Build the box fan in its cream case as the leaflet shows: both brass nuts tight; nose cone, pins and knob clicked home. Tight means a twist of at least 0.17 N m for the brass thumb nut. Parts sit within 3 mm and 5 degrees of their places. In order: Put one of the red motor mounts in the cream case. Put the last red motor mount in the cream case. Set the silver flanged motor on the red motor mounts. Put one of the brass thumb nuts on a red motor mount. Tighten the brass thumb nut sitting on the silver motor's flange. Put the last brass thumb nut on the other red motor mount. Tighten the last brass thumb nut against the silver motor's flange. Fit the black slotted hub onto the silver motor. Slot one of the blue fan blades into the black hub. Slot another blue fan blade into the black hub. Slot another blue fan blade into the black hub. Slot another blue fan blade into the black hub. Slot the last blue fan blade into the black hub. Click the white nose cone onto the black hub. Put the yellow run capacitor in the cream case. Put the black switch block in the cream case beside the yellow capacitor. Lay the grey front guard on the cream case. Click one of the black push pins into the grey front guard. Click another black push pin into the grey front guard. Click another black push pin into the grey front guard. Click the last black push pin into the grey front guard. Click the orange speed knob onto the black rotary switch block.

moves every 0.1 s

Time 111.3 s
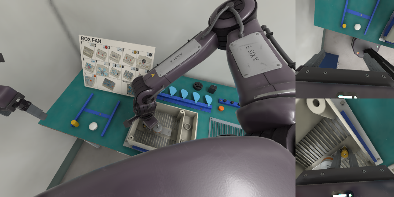C558 R497655307500600500436500577020e552541329 L404591292501600501599500488110e379513222

hold
hold
R501500500500520501500
R501500500500541501500
R501500500500548500500
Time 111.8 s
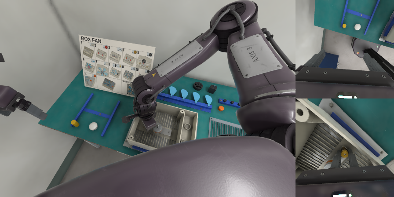C558 R497655307500600500454500589019e554543329 L404591292501600501599499488110e379513222

R501500499500547500500
R501500499500547500500
R501500499500548500500
R501500499500548500500
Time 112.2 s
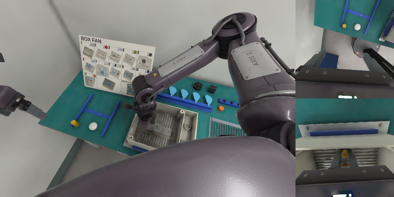C558 R497655307500600500534500594019e558549329 L404591292501600501599500488110e379513222

R501500499500547500500e505509500
R501500499500547500500
R501500499500546500500
R501500499500540500500
